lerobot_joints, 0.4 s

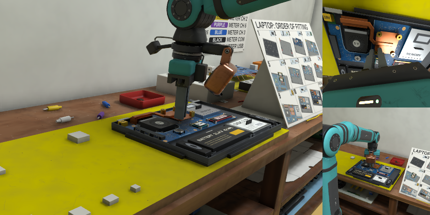R joints 11 -5 116 0 69 163, 579 -101 854, 0 0 -100, 10 -99 0, 11. Camera 317 675 1086, 36 -90 -27, -91 -39 10
{"j1.pos": 10.9, "j2.pos": -4.5, "j3.pos": 115.8, "j4.pos": -0.2, "j5.pos": 68.7, "j6.pos": 163.2, "grip.pos": 10}

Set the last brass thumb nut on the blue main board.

{"j1.pos": 10.8, "j2.pos": -4.5, "j3.pos": 115.8, "j4.pos": -0.2, "j5.pos": 68.8, "j6.pos": 163.5, "grip.pos": 19}
